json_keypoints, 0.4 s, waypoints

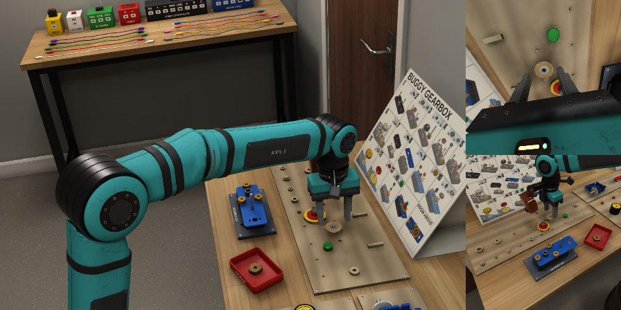R 652 -333 47, 0 0 -100, -49 87 0, 52. Camera -427 -597 928, 77 36 -53, 37 -93 -10
{"arm": {"points": [652.3, -332.5, 167.4, 669.7, -364.2, 47.5, 634.7, -301.2, 47.4]}}

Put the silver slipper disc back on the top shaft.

{"arm": {"points": [651.8, -332.4, 144.0, 669.2, -364.0, 24.1, 634.2, -301.0, 24.0]}}
